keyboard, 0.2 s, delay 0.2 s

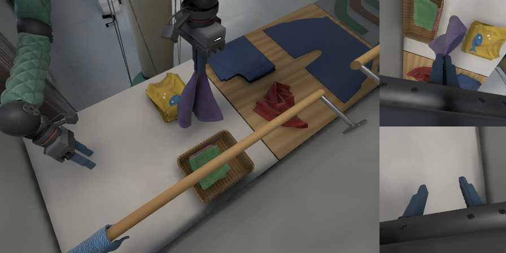R -287 608 162, 54 81 -25, 46 -53 -71, 59. L 45 372 338, 10 99 -13, -57 16 80, 3. Base. Camera 798, 5 91 42, 100 -5 0

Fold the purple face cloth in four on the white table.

L> a20 s11 e1 x1
